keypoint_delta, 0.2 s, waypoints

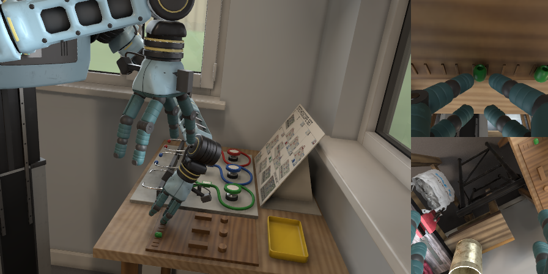R -59 188 521, 0 100 0, 55 0 84, 112, tips 19 -66 131, 19 66 131, -19 66 131, -19 -66 131. L -79 495 815, -47 88 4, -9 0 -100, 14, tips 19 17 131, 19 -13 130, -19 -14 130, -19 13 130. Base. Camera 522, 3 31 95, 100 -9 0

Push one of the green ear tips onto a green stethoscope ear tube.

R500500500 L500498500500500504499500495t500497500i500501500m500503500r500499500 B500500500
